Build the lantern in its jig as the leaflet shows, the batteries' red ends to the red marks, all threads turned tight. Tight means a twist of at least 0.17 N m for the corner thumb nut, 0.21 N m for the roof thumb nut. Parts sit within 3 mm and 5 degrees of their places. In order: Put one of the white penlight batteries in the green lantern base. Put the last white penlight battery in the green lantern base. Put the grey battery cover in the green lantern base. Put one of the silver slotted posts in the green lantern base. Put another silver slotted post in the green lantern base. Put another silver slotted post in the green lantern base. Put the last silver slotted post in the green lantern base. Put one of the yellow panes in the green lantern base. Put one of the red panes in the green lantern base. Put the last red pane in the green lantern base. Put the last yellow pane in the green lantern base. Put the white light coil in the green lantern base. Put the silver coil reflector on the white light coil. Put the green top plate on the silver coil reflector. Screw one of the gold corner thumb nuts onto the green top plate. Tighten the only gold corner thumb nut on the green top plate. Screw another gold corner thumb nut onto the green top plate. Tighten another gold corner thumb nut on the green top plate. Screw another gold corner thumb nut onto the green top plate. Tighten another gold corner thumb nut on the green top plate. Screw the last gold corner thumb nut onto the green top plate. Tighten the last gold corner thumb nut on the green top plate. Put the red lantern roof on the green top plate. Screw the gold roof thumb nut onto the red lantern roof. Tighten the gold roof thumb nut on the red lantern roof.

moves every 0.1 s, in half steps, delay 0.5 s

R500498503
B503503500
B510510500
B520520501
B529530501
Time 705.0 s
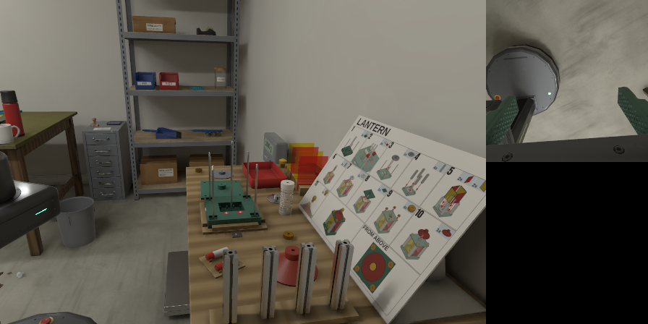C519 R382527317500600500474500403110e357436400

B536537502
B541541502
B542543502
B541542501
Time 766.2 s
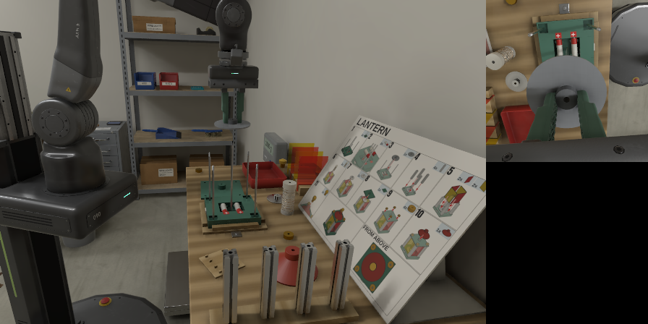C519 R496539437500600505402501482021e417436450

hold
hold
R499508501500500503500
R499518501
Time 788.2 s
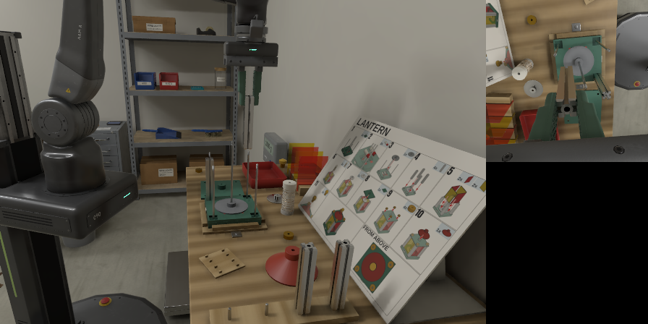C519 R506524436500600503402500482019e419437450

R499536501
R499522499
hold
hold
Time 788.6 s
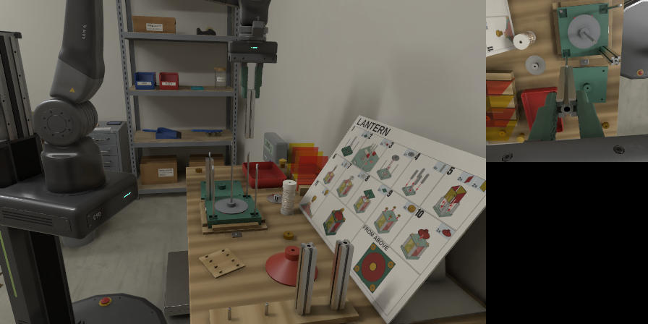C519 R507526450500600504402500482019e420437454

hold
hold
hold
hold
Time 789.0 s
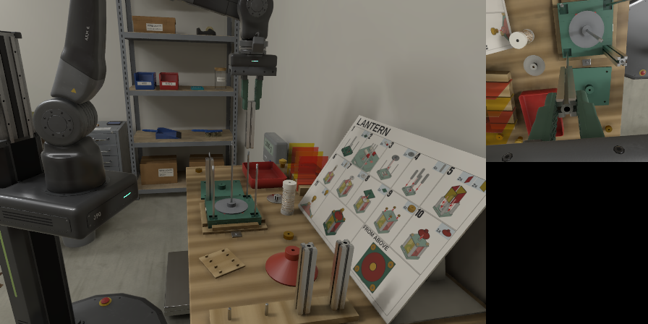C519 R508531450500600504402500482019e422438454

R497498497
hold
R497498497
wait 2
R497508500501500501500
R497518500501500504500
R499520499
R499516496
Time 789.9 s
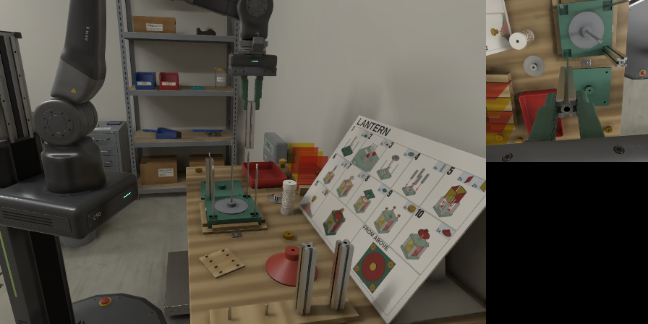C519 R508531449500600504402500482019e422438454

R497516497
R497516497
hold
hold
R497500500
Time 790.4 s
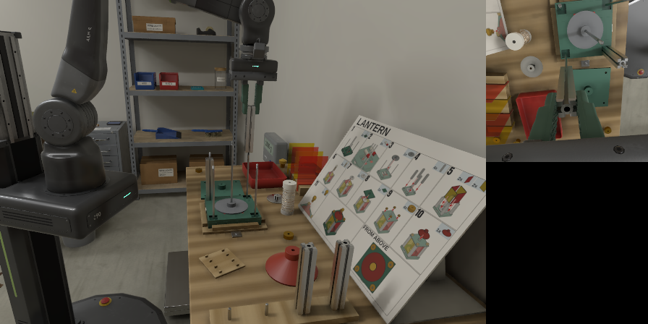C519 R508534449498600505402499482019e424439454

hold
hold
hold
R496516504494500500500
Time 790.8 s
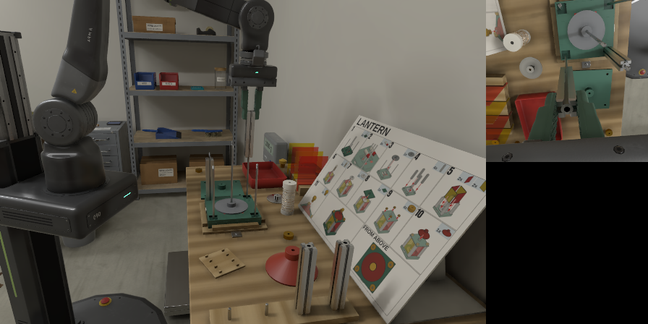C519 R508538449498600505402499482019e425439454

R496538510492500500500
R496558507493500499500
R497570503
R497580500500500500500
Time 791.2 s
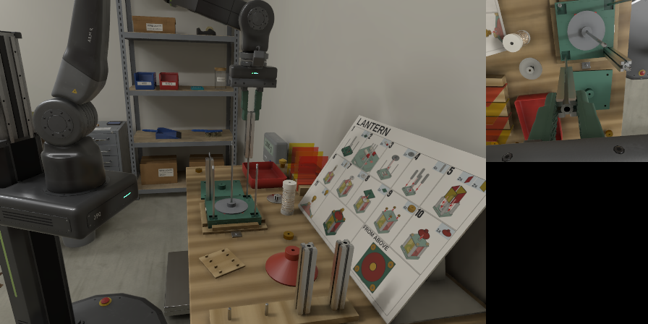C519 R508538449498600505402499482019e425439454

R497582500
R497570500
R497554500
R497536500
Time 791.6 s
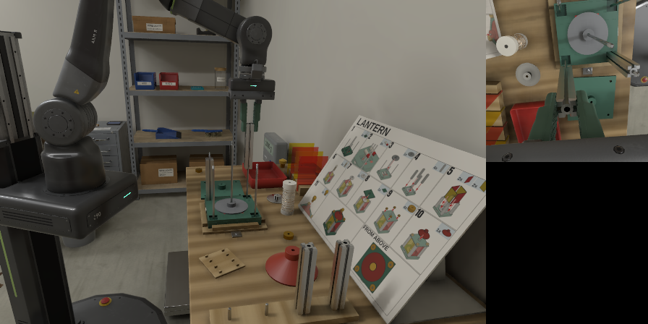C519 R507548451499600500402499482020e428440456

R497520500500500500510
R497508500
R499502499
R499500499
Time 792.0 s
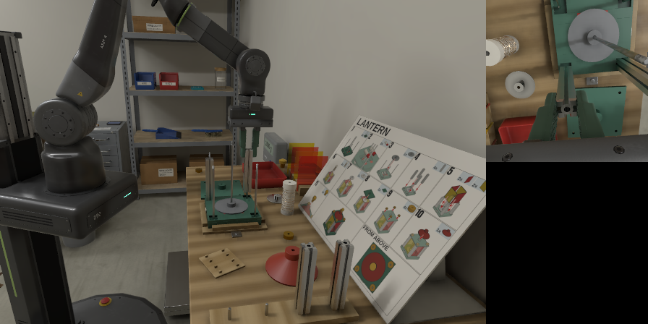C519 R507565451499600500402499482019e437444457

hold
hold
hold
hold
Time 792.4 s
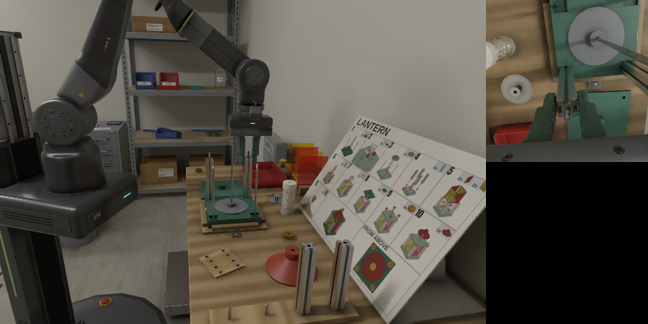C519 R507569451499600500402499482030e441446458

R497472497
R500446492500500500505
R503438472
R508446449
R515466419
R521482397
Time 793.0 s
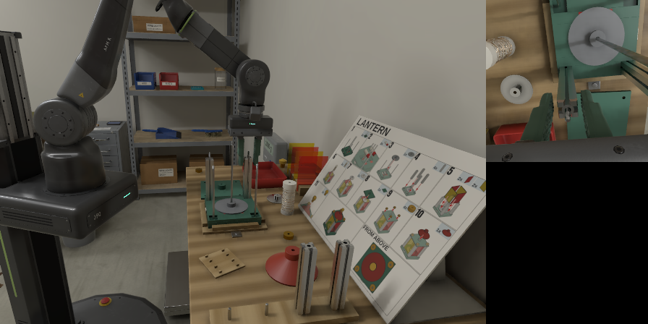C519 R507569451498600500402498482029e441446458

R524492383
R524496380499500499500
R524496380
R525496381
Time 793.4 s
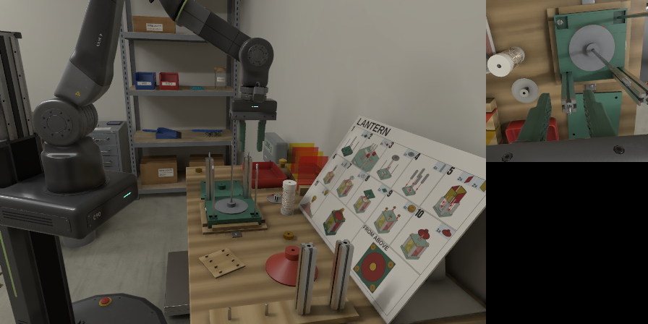C519 R509556443499600500402499482034e436443454

R524496380
R524496380
R524494380
R525494381499498499500
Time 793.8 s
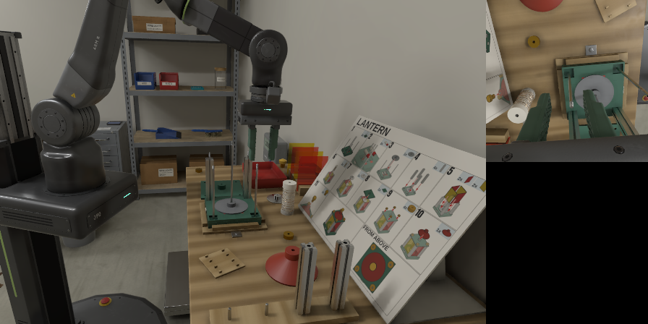C519 R515555413499600500402499482034e442447442

R525496381
R524496385
R519496398
R515498416
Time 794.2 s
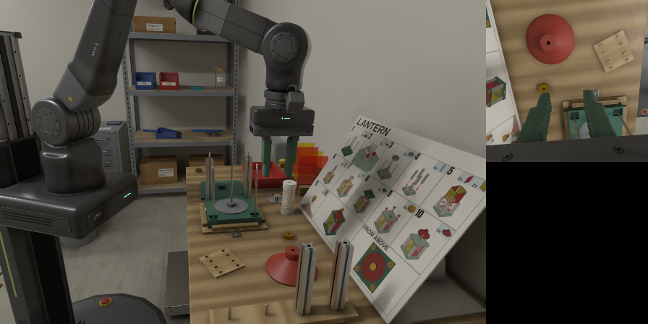C519 R520554390499600500402499482034e448452432

R511514443
R506530469
R503536489
R500534500
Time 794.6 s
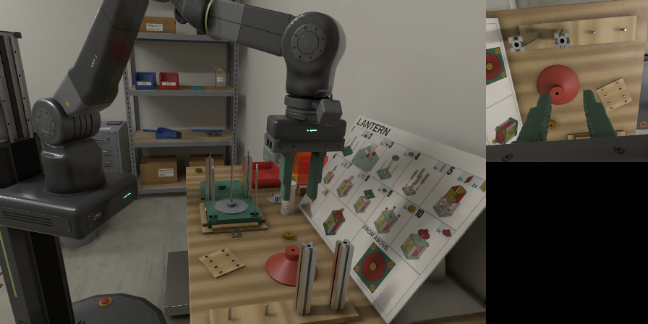C519 R526553364499600500402499481034e456462418

R497520503
hold
R499498501
R500498503501500499500
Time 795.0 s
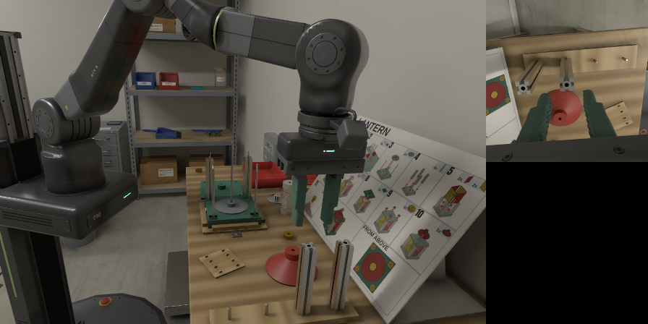C519 R529558353499600500402499481034e461470410

hold
hold
hold
hold
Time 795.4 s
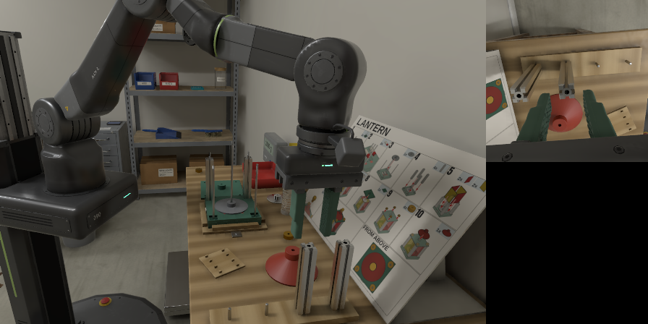C519 R528562353499600500402499482034e462472409

R497498503
R499498504
R499498504
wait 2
R497520500
R497540500497500500500
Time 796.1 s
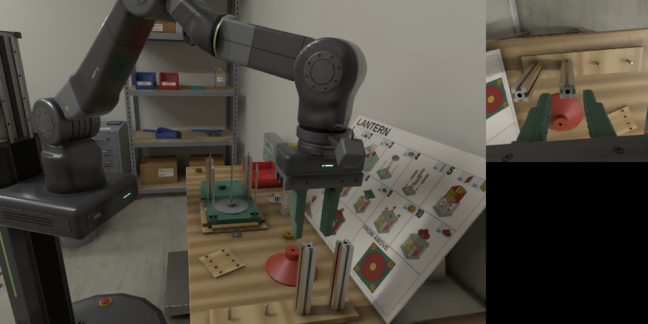C519 R529562353500600501402500482034e462472409

R497546500
R499534501499500499476
R497520503
R497508503
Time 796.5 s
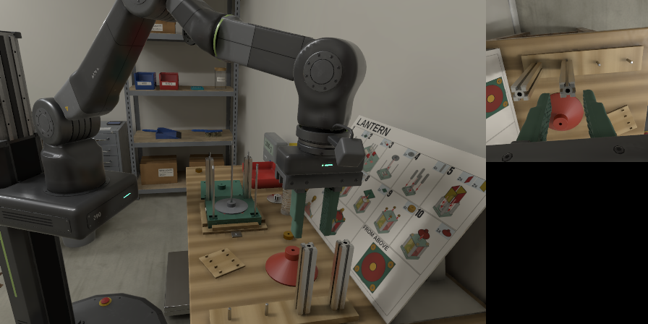C519 R529562353500600500402500481034e462472409

hold
hold
hold
hold
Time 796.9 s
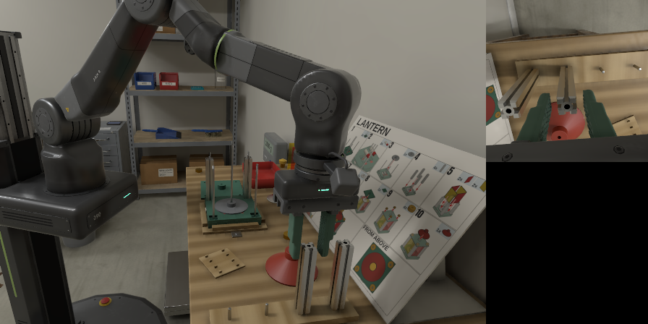C519 R528571353500600499402500482034e464474408

R499472501
R500442503
R497410506
R494392511500494500500
R485388527500484500500
R472398545501472501500
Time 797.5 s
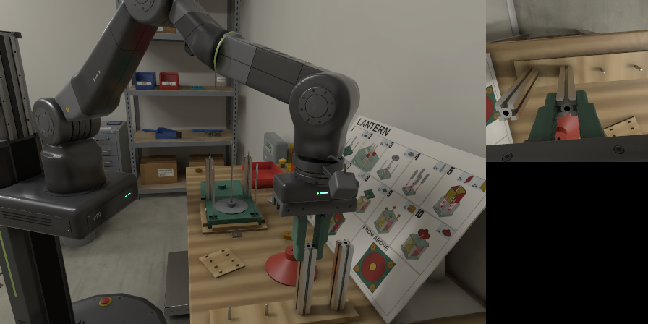C519 R528571353500600499402500482019e464475408

R461416568501458501500
R451436584501446501500
R442456595500438503500
R440468601501436504500
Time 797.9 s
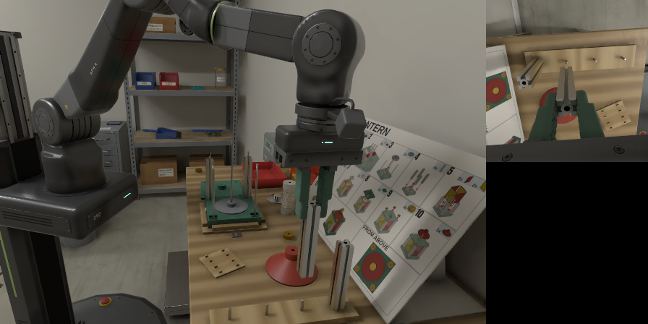C519 R528551354500600499402500478019e459468411

R440474604501434504500
R438474602503434503500
R438474602503434503500
R440474601503434503500
